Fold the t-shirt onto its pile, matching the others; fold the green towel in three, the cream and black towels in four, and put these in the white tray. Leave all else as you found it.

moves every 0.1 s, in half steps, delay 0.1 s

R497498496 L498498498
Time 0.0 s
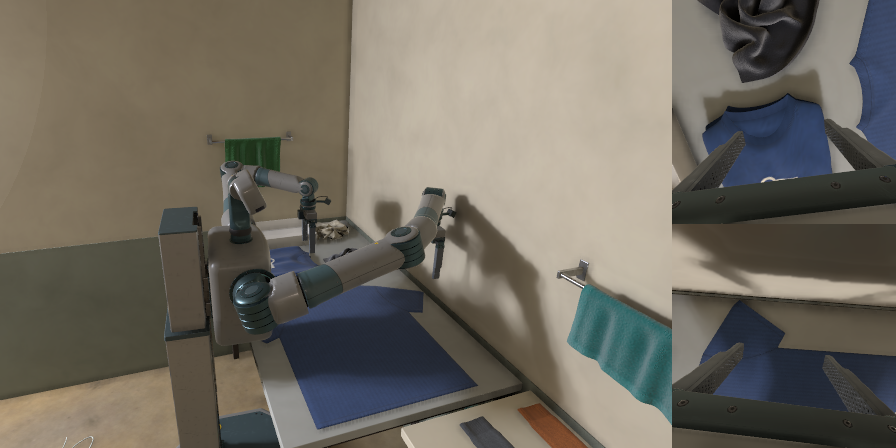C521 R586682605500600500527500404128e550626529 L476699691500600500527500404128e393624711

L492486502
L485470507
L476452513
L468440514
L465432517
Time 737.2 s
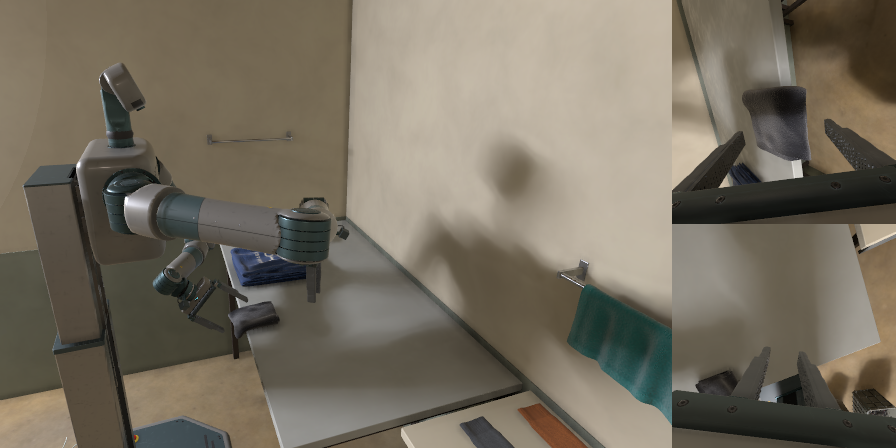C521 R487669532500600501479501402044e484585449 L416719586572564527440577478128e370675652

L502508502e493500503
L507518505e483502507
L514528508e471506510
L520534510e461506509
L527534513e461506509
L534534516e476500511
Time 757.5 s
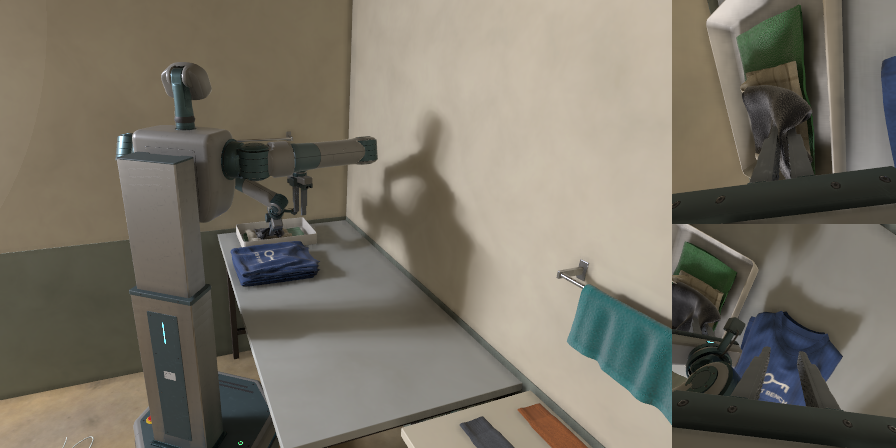C521 R465668715500600500563501423044e529585660 L426712762477578559527563427012e365623733

hold
hold
hold
L496498499
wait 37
R501496494 L498494500500500498525
R504496489 L498490500500500498529
R510494486 L501484494
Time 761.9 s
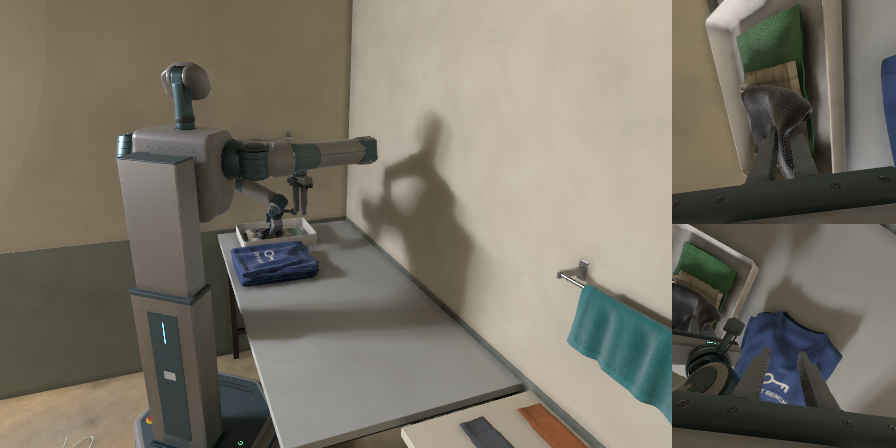C521 R465668714500600500563501423044e529585660 L425712762478578559527563427033e364623733

R511494484500500500503 L503478485500498500503
R511492482 L506474477
R513492481500500500504 L508470470500500498504
R514492479 L510466468498500498500
R516492477 L510462466493500497503
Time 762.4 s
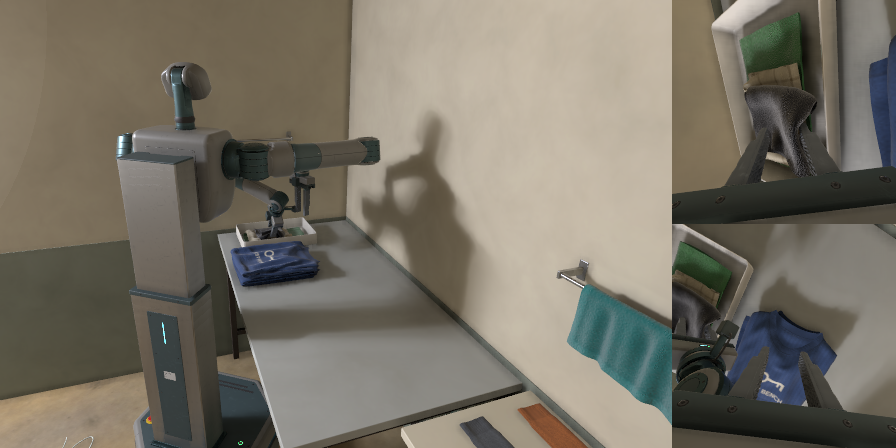C521 R468667711499600501563501423048e531584656 L427708759478578558528562427048e365621733

R517492474 L510458466489500496500e502476508
R519490474500500500503 L508454470487500494505e496470513
R521490472 L506448477484500493500
R523490471 L504444487480500494506
R523488469 L499442494478500492500
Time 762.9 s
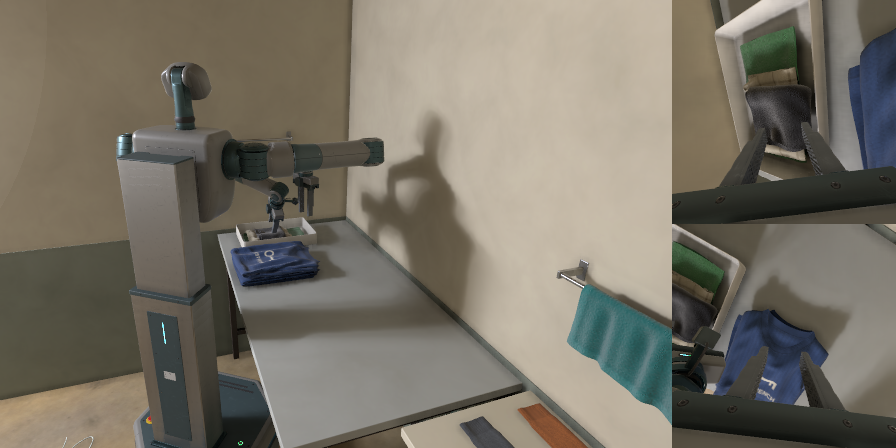C521 R473666706499600501563501423051e534584650 L429699753481583552530555422062e364616736

R525488469500500498504 L498438500476500490505
R525488469 L494438503476500490500
R525490469 L493438505476500490506
R523490469500500500500 L493440507476500492500
R521490470 L492444510478500492505
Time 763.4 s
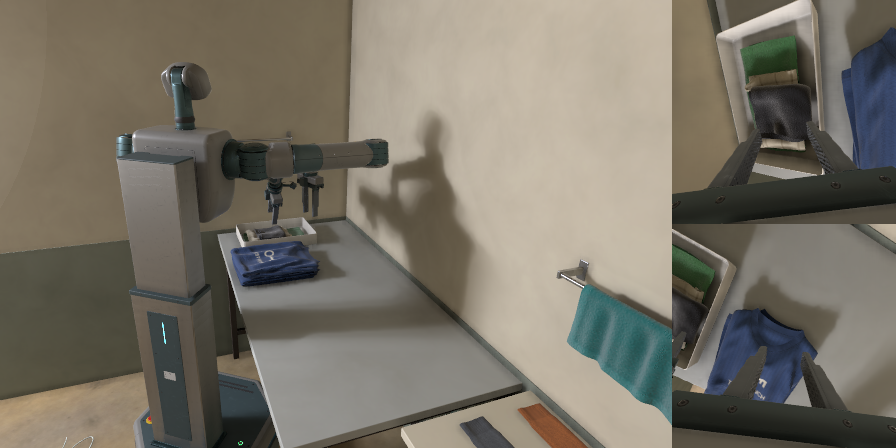C521 R478664700500600501563501423055e537583640 L429686754487592536533539414073e355608742

R519490472 L492446510482500493500
R517492474500500500503 L490450510484500493505
R516492477 L488454510487500494500
R516492479 L486460511489500496504e480476510
R515492481 L488462510489500496500
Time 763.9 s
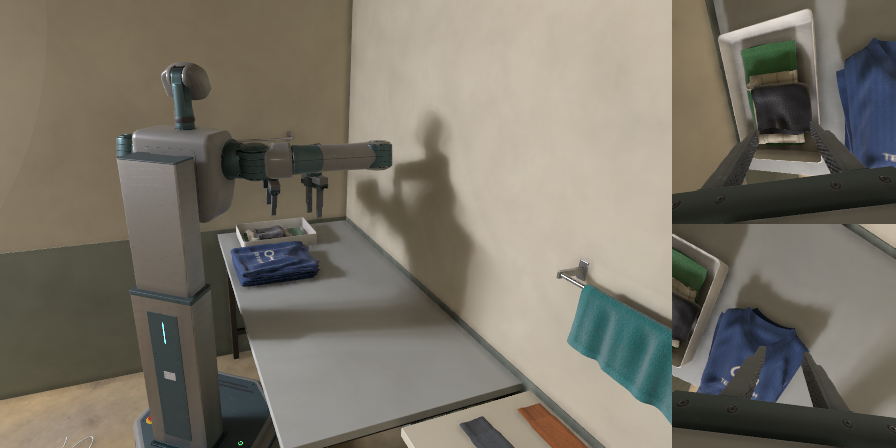C521 R482663695499600501563501423058e539583634 L427678756490596526534528410087e349604744

R513494481 L487466509491500496503
R511494482 L487470509491500496500
R509494484500500500503 L487474509491500498500
R506494489 L491480506
hold
